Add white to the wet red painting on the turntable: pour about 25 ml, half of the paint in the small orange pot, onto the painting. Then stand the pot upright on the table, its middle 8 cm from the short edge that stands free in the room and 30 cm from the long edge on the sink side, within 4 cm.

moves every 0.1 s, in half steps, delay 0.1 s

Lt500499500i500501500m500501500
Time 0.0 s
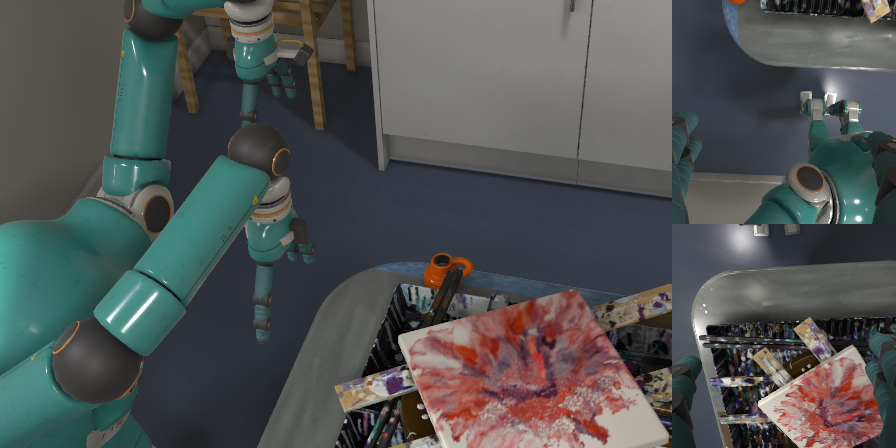C542 R460743485499600500531500595126t500425646i512574647m488574647e415709431 L453724558500600500468500405126t500575645i512426647m488426647e409703605

L507510505t500491500i500509500m500509500
L519524511499502497500t500488500i500512500m500512500e524522523
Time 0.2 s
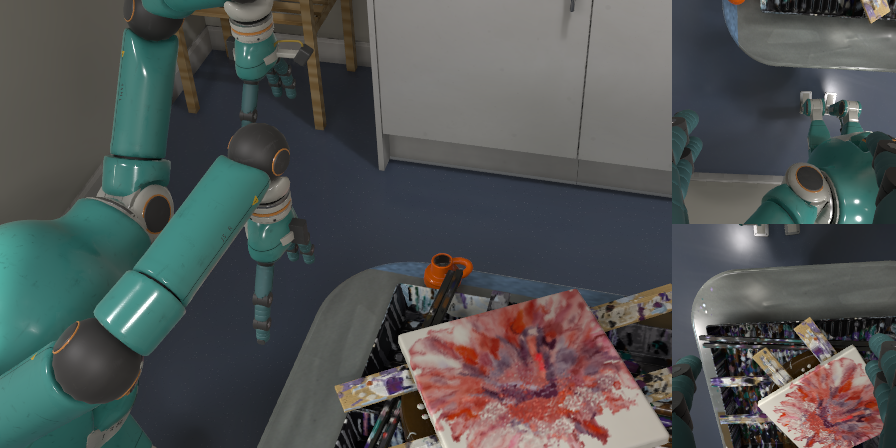C542 R460743485499600500531500595126t500425646i512574647m488574647e415709431 L453724559500600500468500405126t500573646i512429647m488429647e409703606

L536544519498502495500t500489500i500511500m500511500e535538538
L547560528496502492500t500492500i500511500m500511500
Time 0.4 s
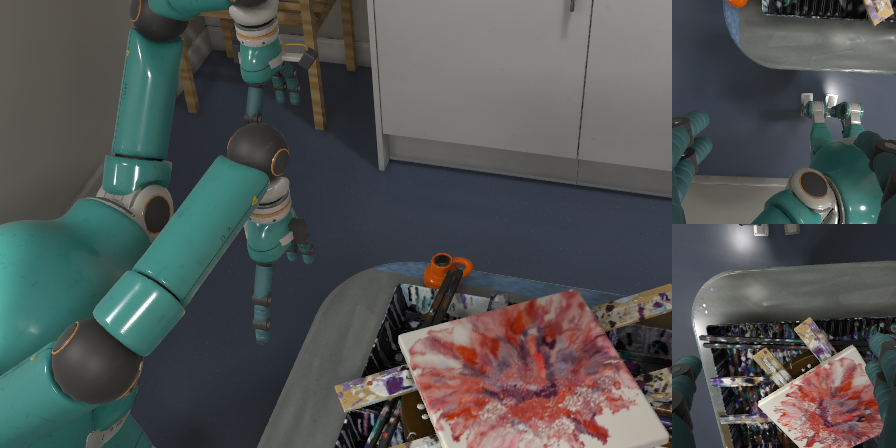C542 R460743485499600500531500595126t500425646i512574647m488574647e415709431 L457729560501600499468500405109t500564646i512438647m488438647e413707610

L556570533497504490500t500493500i500504500m500504500e524546545
L560576534498504489500t500494500i500504500m500504500e526552545
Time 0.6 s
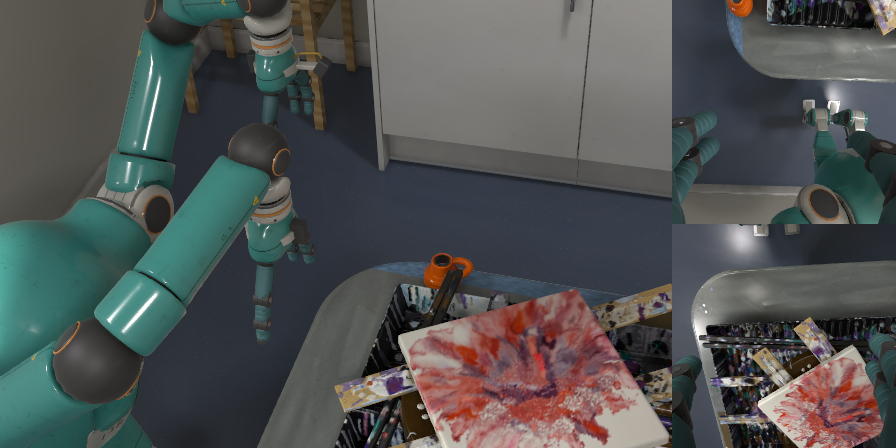C542 R460743485499600500531500595126t500425646i512574647m488574647e415709431 L463736564505600498466499406100t500560646i512442647m488442647e415712615

L564582536498504489500t500499500i500500499m500500499e534562548
L564584536495504490500t500497501i500508500m500508500e538574548
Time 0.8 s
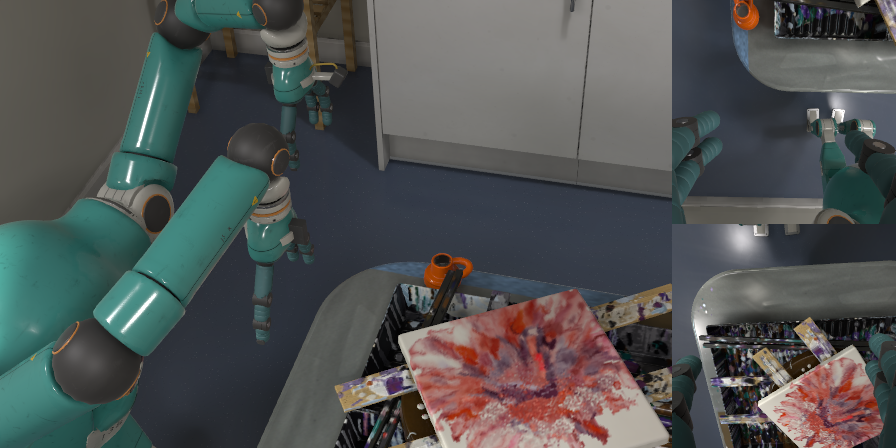C542 R460743485500600500531500595126t500425646i512574647m488574647e415709431 L469745568509600497465500406097t500557646i512443647m488443647e419719620

L564582534495504490500t500501500i500503500m500503500e543586545
L563582533496504488500t500497500i500504501m500504501e558608540
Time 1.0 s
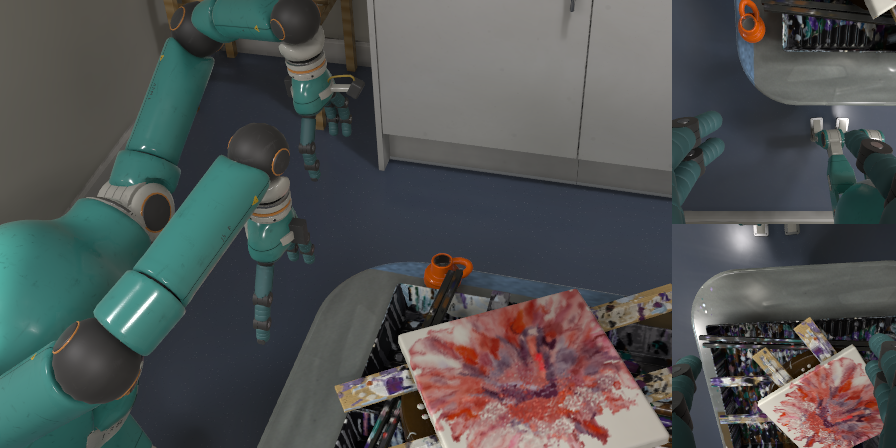C542 R460743485499600500531500595126t500425646i512574647m488574647e415709431 L476754572512599495464499407093t500557647i512447647m488447647e424728625

L563584531496504488500t500485500i500511501m500511501e571636532
L563586527496504488500t500499499i500499500m500499500e563638518
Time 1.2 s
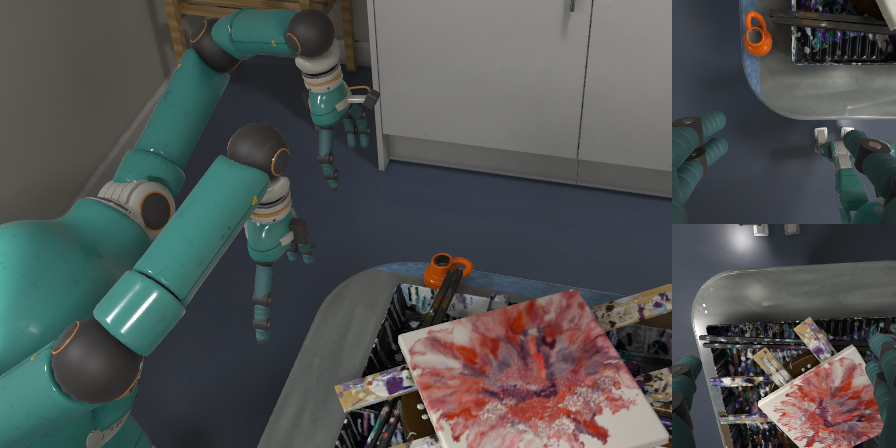C542 R460743485500600500531500595126t500425646i512574647m488574647e415709431 L483763575517598493462499408087t500553646i512449647m488449647e431742629

L562590529495504490500t500495500i500503500m500503500e528608516
L561590526496504488500t500507499i500494499m500494499e500574517
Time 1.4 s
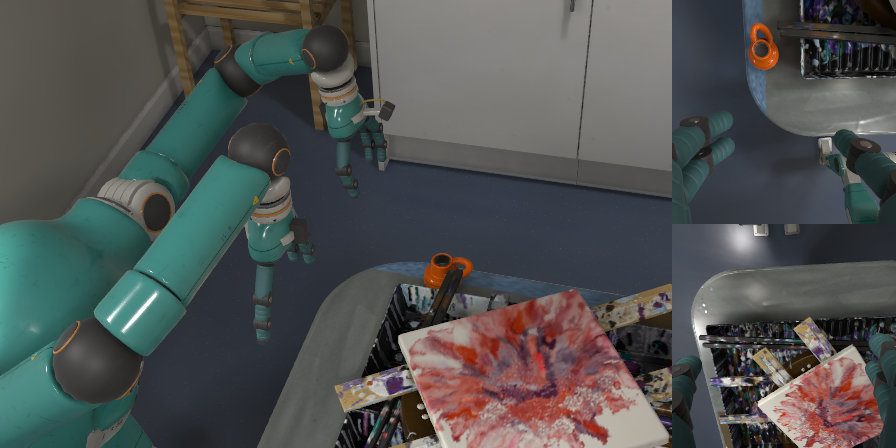C542 R460743485499600500531500595126t500425646i512574647m488574647e415709431 L490772578520597490460499408084t500551646i512450647m488450647e435755630

L557588525498504489500e488550517
L557590520496504488500e492552512
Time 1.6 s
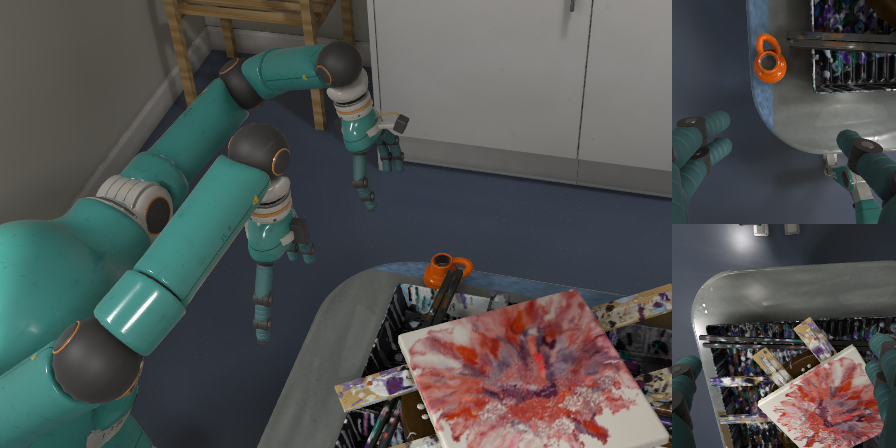C542 R460743485500600500531500595126t500425646i512574647m488574647e415709431 L496782581524596489459499409088t500554646i512448647m488448647e434760632

L559592515494504487500
L556596509495504485500
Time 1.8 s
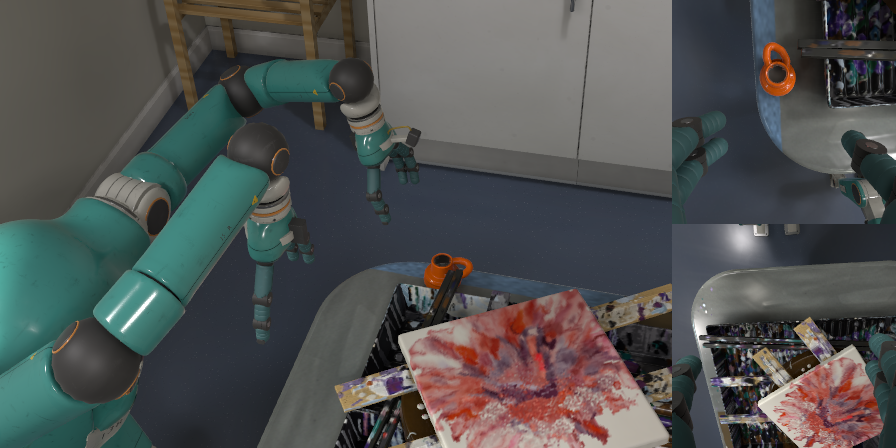C542 R460743485499600500531500595126t500425646i512574647m488574647e415708431 L503792582528595486458499409091t500555646i512447647m488447647e433766633

L549592505497506486500
L543584498496506488500
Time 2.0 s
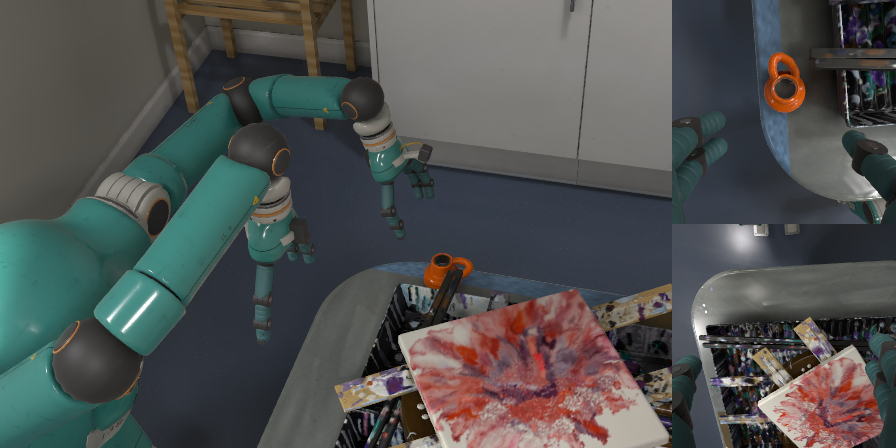C542 R460743485499600500531500595126t500425646i512574647m488574647e415708431 L508802583532593484456500410092t500555645i512447647m488447647e432773633

L532570494495504490500
L524554494494502492500
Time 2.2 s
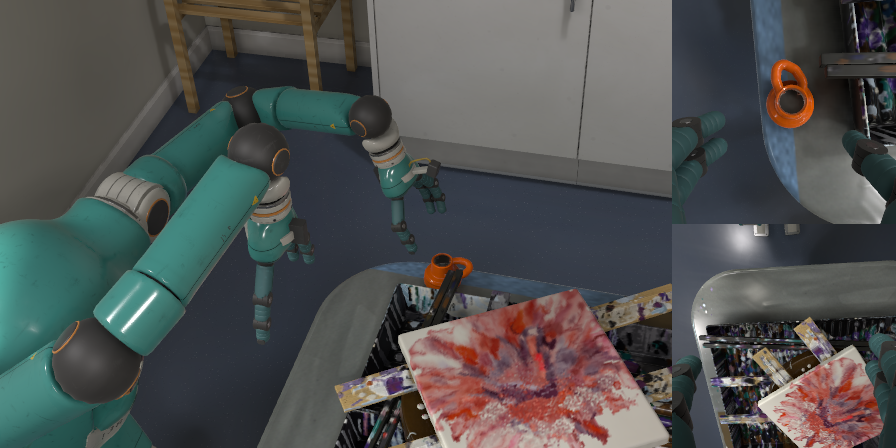C542 R460743485499600500531500595126t500425646i512574647m488574647e415708431 L512810582535592482454500411092t500555645i512447647m488447647e432777633

L513532494
L505512498499500497500
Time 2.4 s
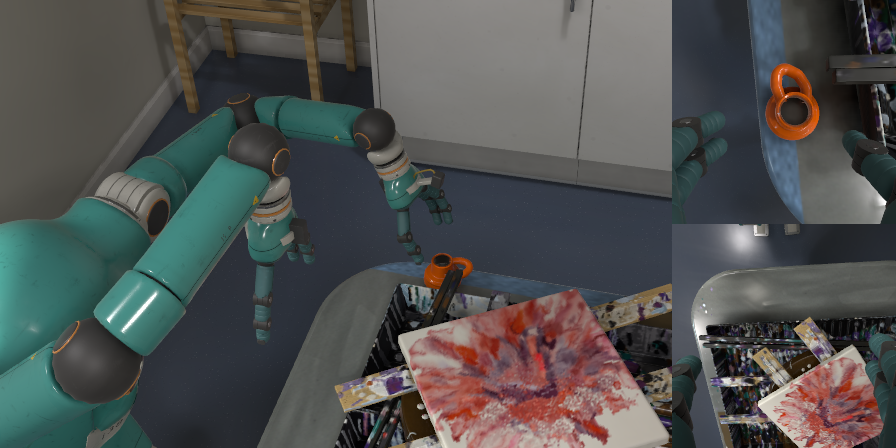C542 R460743485499600500531501595126t500425646i512574647m488574647e415708431 L514814582537591480454500411092t500555645i512447647m488447647e432780633

hold
hold
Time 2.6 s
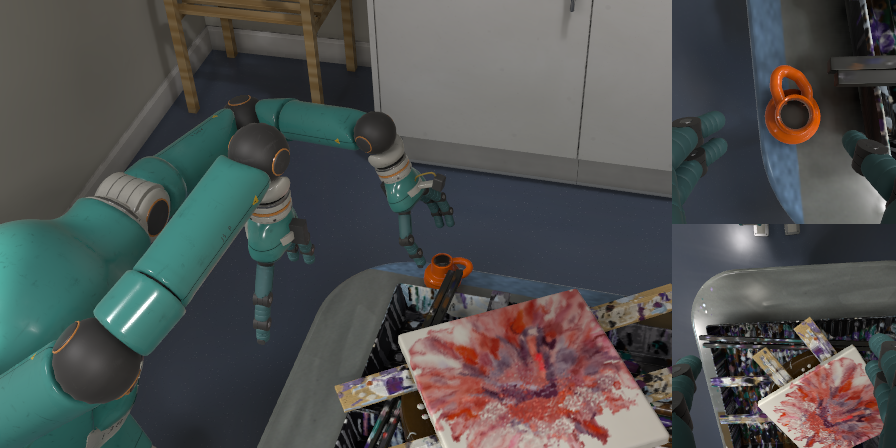C542 R460743485499600500531500595126t500425646i512574647m488574647e415708431 L514814582537591480454500411092t500555645i512447647m488447647e432780633

L501500498500502500500t500498500i500501500m500501500
L499508497500508500500t500495500i500502500m500502500
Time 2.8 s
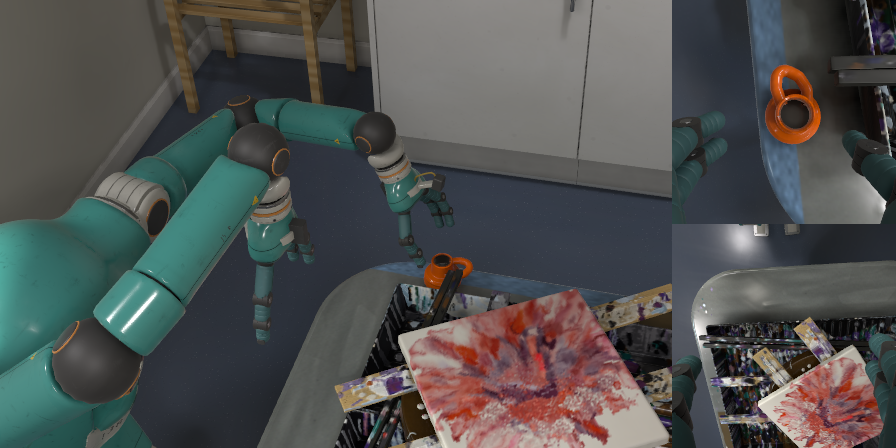C542 R460743485499600500531500595126t500425646i512574647m488574647e415708431 L514814582537591480454500411091t500555645i512447647m488447647e432780633

L498518495500514500500t500489500i500506500m500506500
L498530493500524500500t500498500i500502500m500502500
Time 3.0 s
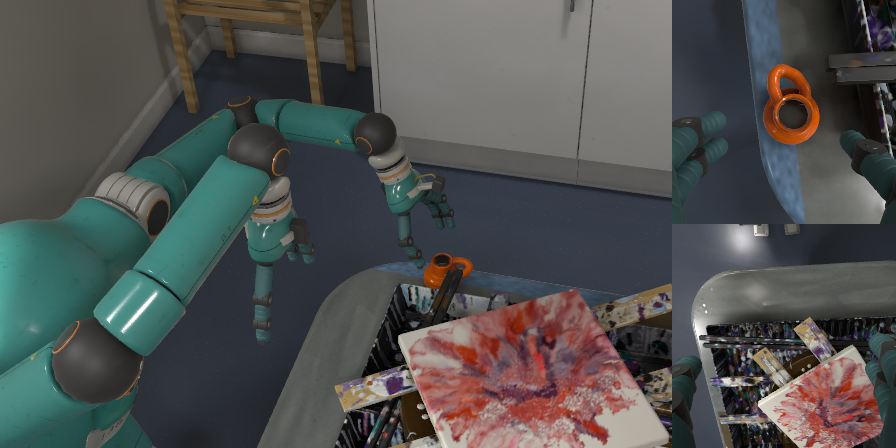C542 R460743485499600500531500595126t500425646i512574647m488574647e415708431 L514816581536591478449500414085t500550646i512449647m488449647e432781633

L504538489500530500500t500494500i500506500m500506500
L509546486500526500500t500502500i500501500m500501500
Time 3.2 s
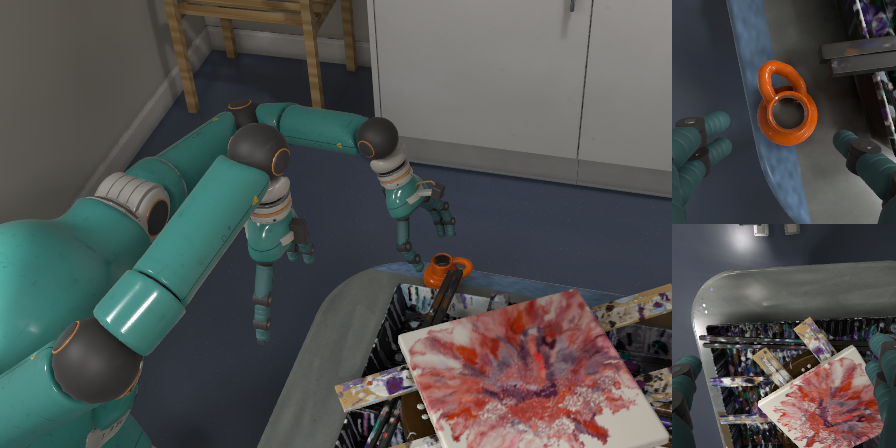C542 R460743485499600500531500595126t500425646i512574647m488574647e415708431 L514820580534591475440500420081t500548646i512451647m488451647e432783633

L514548486500518500500t500498500i500505500m500505500
L513542488500510500500t500503500i500499500m500499500
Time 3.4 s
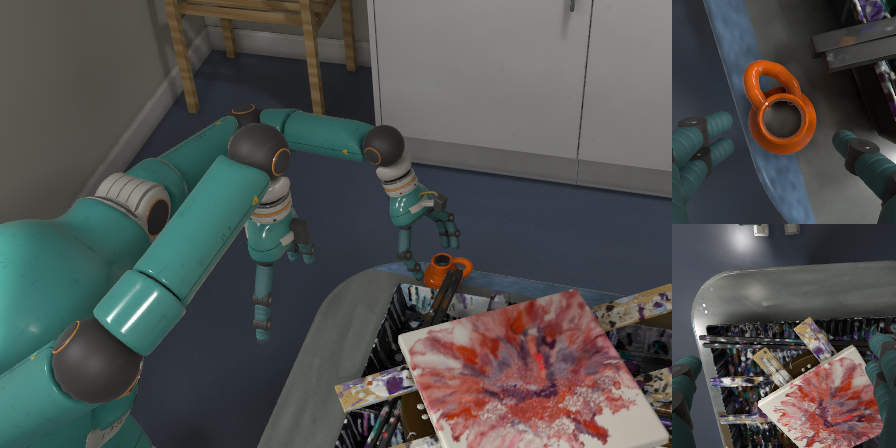C542 R460743485499600500531501595126t500425646i512574647m488574647e415708431 L516825578532591472434500425079t500548646i512452647m488452647e433785631

L510532489
L507522492
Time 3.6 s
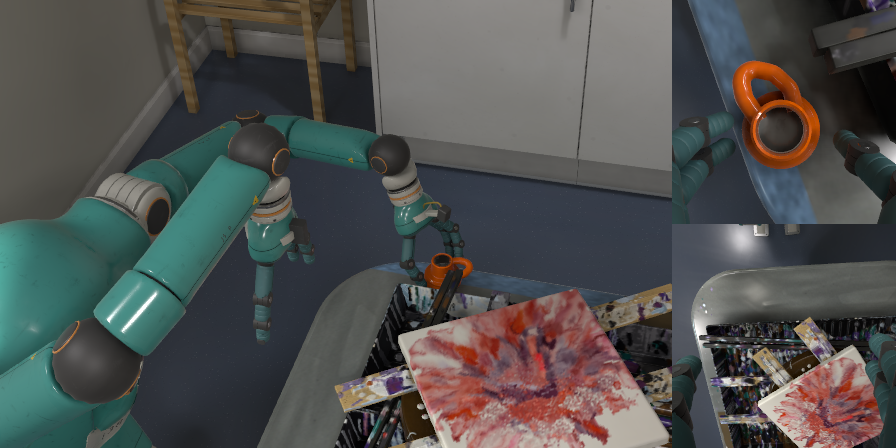C542 R460743485499600500531501595126t500425646i512574647m488574647e415708431 L517829577531591472433500426080t500549646i512452647m488452647e434787630

L506516496
L505508498
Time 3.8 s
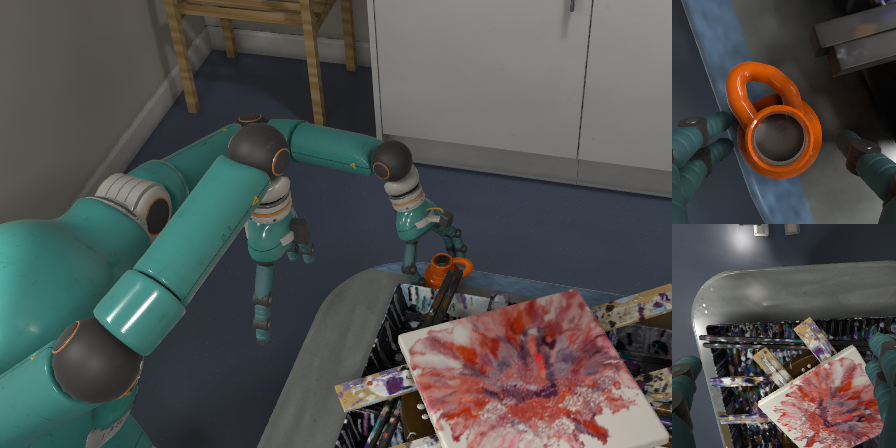C542 R460743485499600500531501595126t500425646i512574647m488574647e415708431 L517830577531591472433500426081t500550646i512452647m488452647e435788630

hold
hold
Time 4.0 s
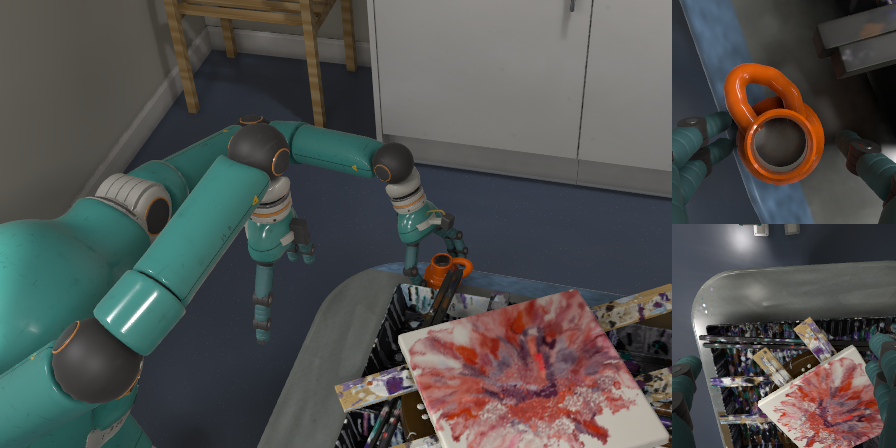C542 R460743485499600500531501595126t500425646i512574647m488574647e415708431 L518831576531591472433500426081t500550646i512452647m488452647e435789629

Lt500495500i500504500m500504500
Lt500487500i500512500m500512500
Lt500488500i500512500m500512500
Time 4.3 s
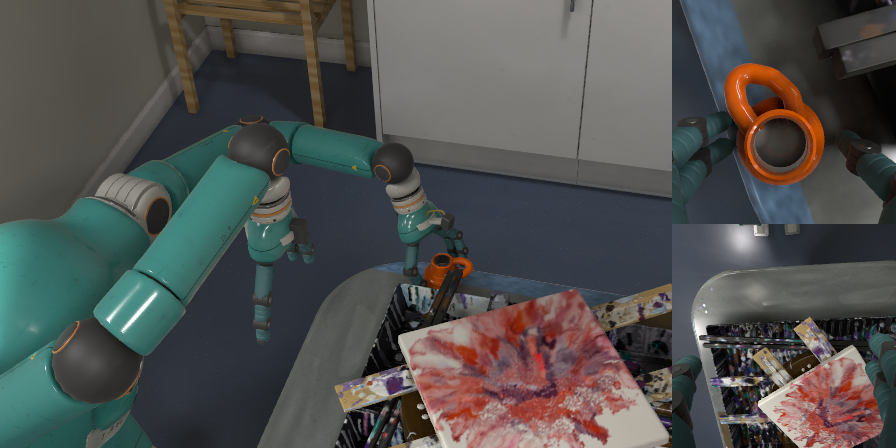C542 R460743485499600500531500595126t500425646i512574647m488574647e415708431 L518831576531591472433500426078t500548646i512453647m488452646e435789629

Li500512500m500499500
Lt500501500i500501500m500501500
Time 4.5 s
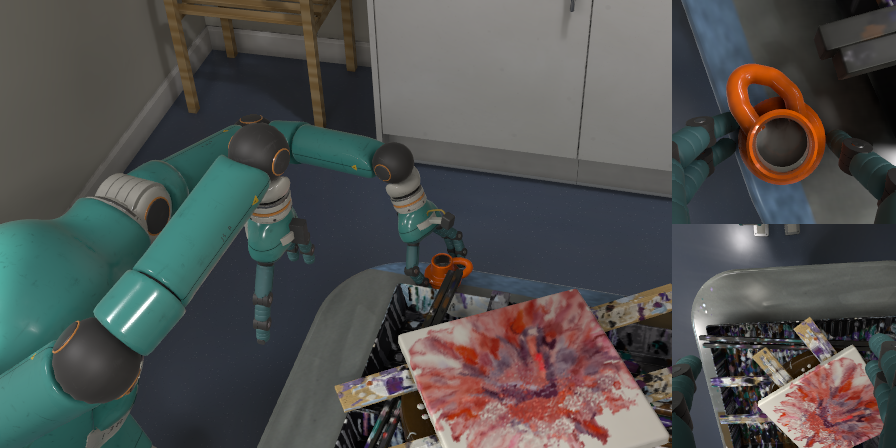C542 R460743485499600500531501595126t500425646i512574647m488574647e415708431 L518831577532591472433500425065t500539646i512461647m488454647e435788629

Lt500496499i500503500m500505500
L498500499t500494499m500507500
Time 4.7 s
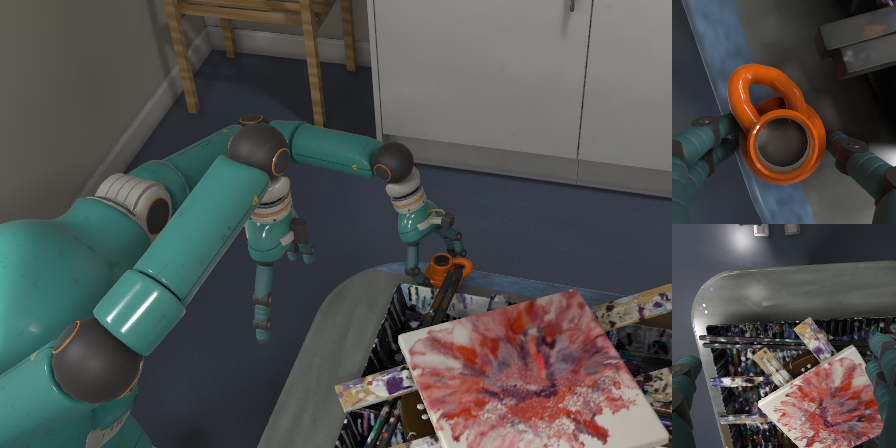C542 R460743485499600500531500595126t500425646i512574647m488574647e415708431 L518831577532591472433500425066t500540646i512462647m488453647e435788629

L497494501t500496500m500506500
L496484505t500496500e499498502
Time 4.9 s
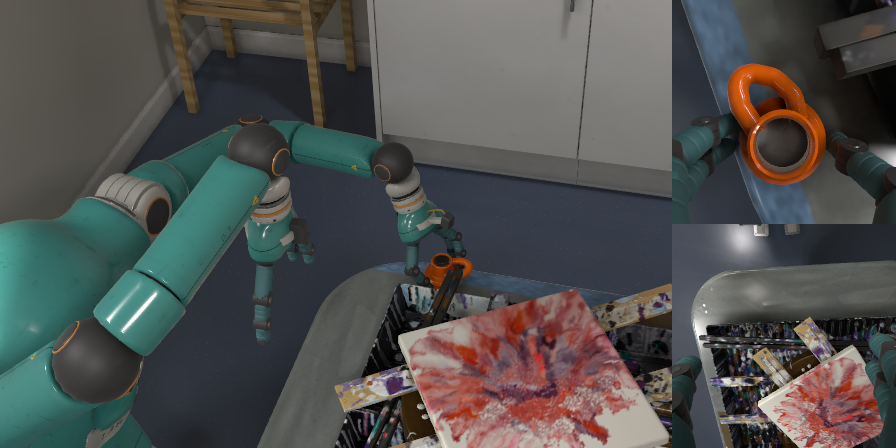C542 R460743485499600500531501595126t500425646i512574647m488574647e415708431 L518830577532591472433500426063t500538645i512461647m488454647e435788630

L493470513t500494499i500508499m500507500
L490458522t500492499i500509499m500507500
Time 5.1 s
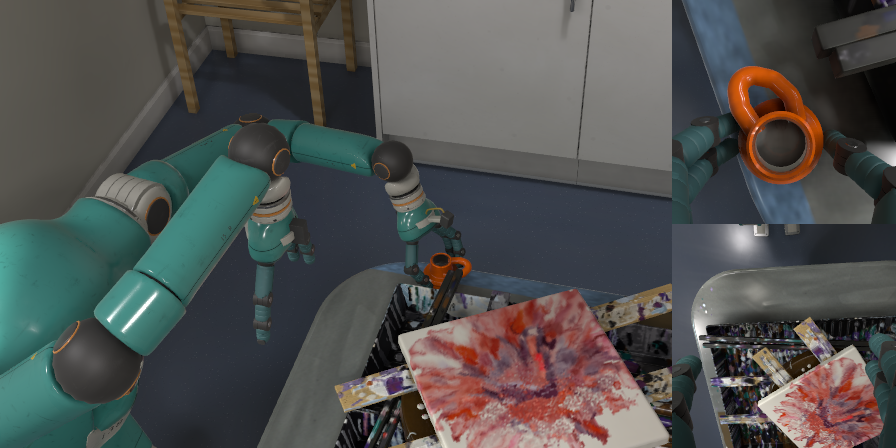C542 R460743485499600500531501595126t500425646i512574647m488574647e415709431 L517828577531591472433500426059t500537646i512463647m488458647e434787630

L491456520t500491498i500508499m500508499
L493462513t500491499i500508499m500508499
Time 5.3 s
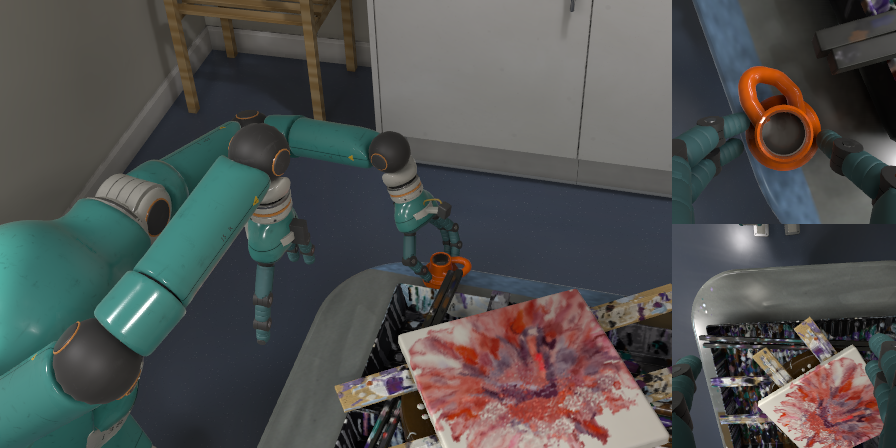C542 R460743485499600500531501595126t500425646i512574647m488574647e415709431 L516824580532591472433500426049t500532645i512469646m488463647e433785632

L496478505t500502501i500499501m500503500
L499492502m500503501
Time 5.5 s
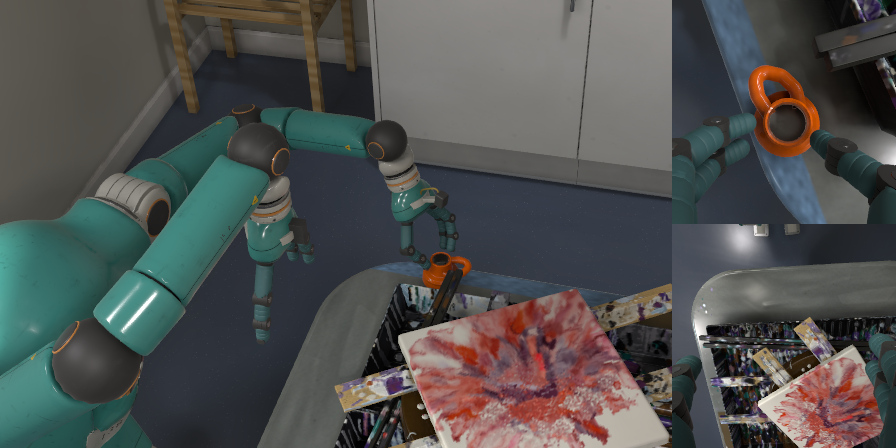C542 R460743485499600500531500595126t500425646i512574647m488574647e415709431 L515820581532591472433500426040t500527644i512473646m488467646e433783632

hold
L500500500t500503500i500497500m500501500
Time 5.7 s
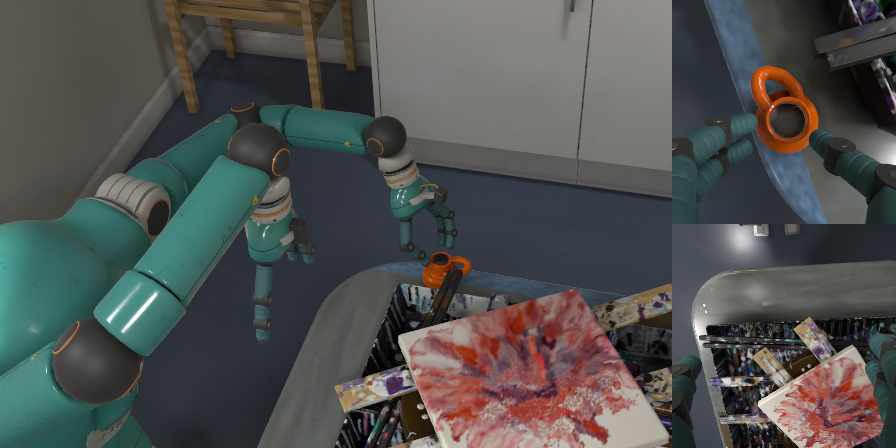C542 R460743485499600500531500595126t500425646i512574647m488574647e415709431 L515820581531591472433500426045t500531645i512470647m488468647e433783632

Lt500510500i500490500m500491500
Lt500518500i500482500m500482500
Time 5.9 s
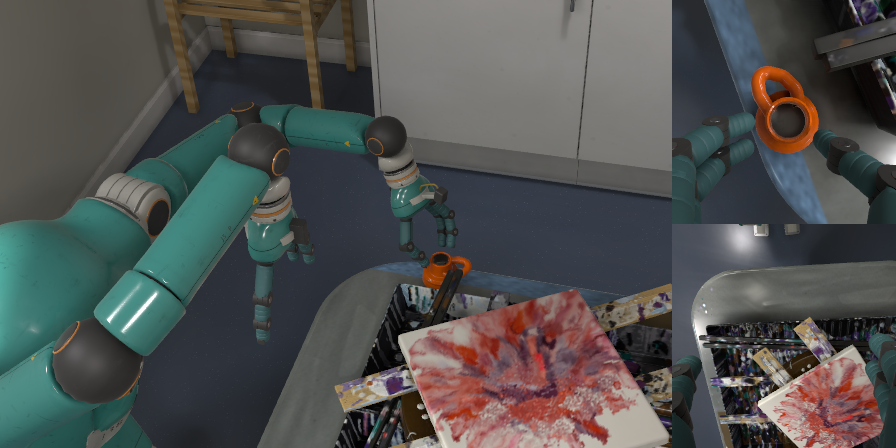C542 R460743485499600500531501595126t500425646i512574647m488574647e415709431 L515820581531591472433500426047t500533645i512468647m488468647e433783632

Lm500484500
hold
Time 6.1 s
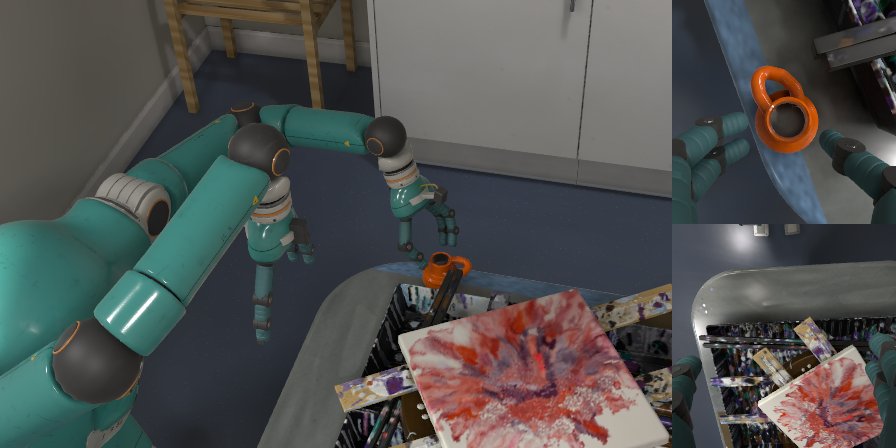C542 R460743485499600500531501595126t500425646i512574647m488574647e415709431 L515820581531591472433500426069t500544646i512458647m488458647e433783632

hold
hold
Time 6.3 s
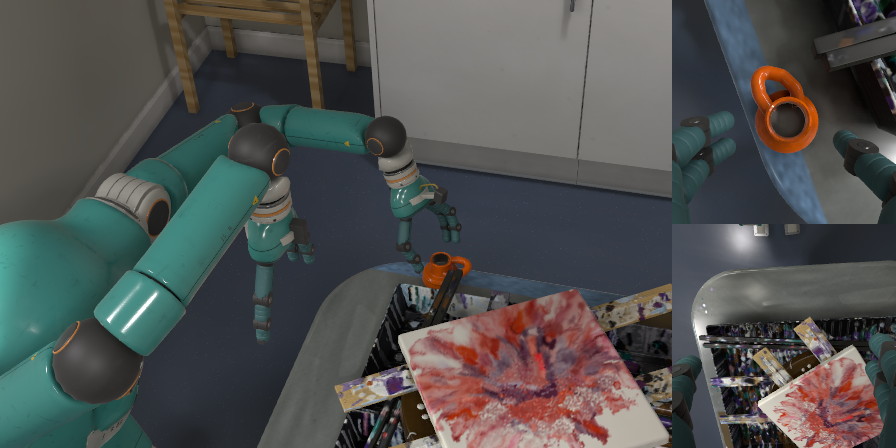C542 R460743485499600500531501595126t500425646i512574647m488574647e415709431 L515820581531591472433500426081t500549645i512452647m488452647e433783632

L499508497
L499518496500502500500
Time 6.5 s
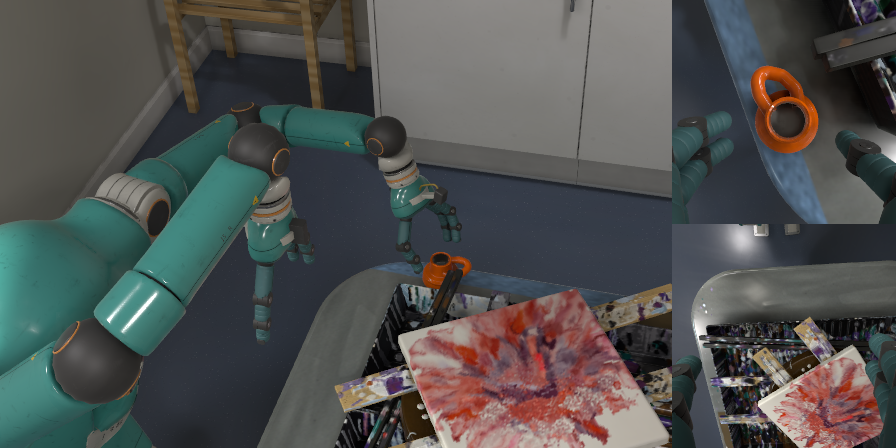C542 R460743485499600500531501595126t500425646i512574647m488574647e415709431 L515820581531591472433500426081t500550645i512451647m488452647e432783632

L500528494500504500500
L503532491
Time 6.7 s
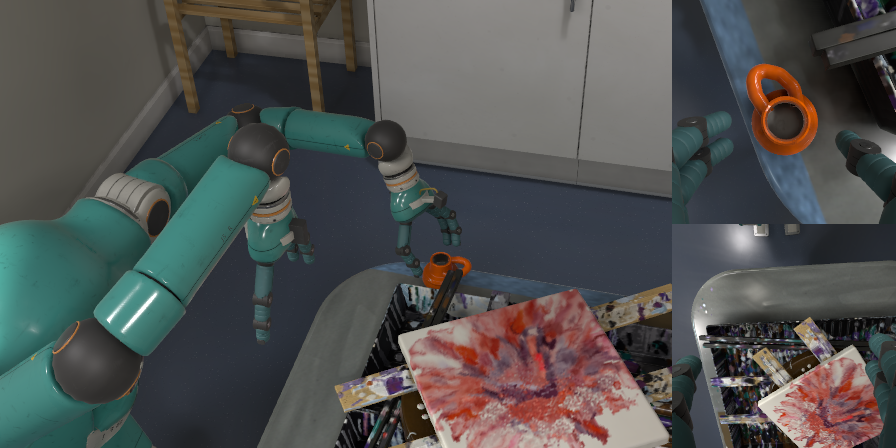C542 R460743485499600500531501595126t500425646i512574647m488574647e415709431 L515823580531591471432500427081t500550645i512451647m488452647e432785632

L506534489500502500500
L508532490
